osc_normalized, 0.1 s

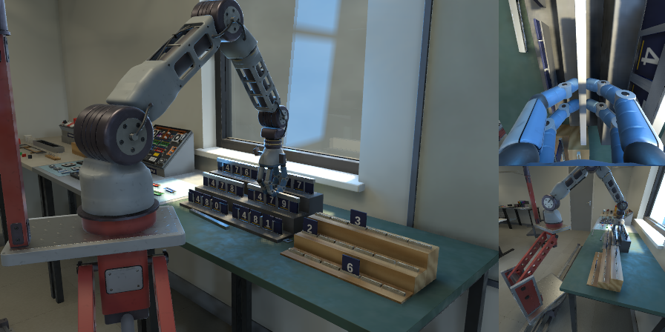R 561 -494 118, 1 0 -100, 43 -90 0, 5, tips 19 -10 146, 18 11 146, -18 11 145, -18 -10 146. Base. Camera -746 -1 516, 93 -29 -22, -30 -95 0

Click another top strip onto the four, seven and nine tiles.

[0.000, 0.000, 0.000, 0.000, 0.000, 0.000, 1.00, 0.000, 0.000, 0.000, 0.000, 0.000, 0.000, 0.000, 0.000, 0.000, 0.000, 0.000, 0.000, 0.000, 0.000, 0.000]
